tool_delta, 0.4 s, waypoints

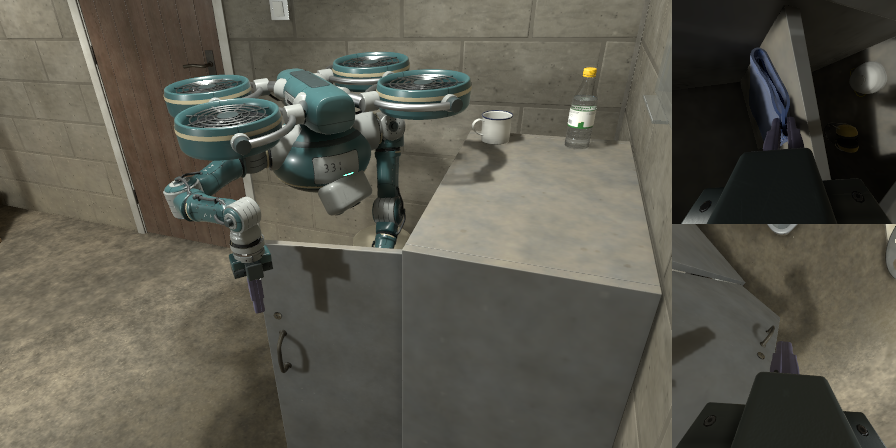R -213 669 843, 0 100 0, -93 0 -36, 0. L 212 928 967, 68 51 -53, -40 86 32, 8. Camera 1435, -3 49 87, 100 7 0

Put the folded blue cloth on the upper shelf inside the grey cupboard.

L501497501500500500518
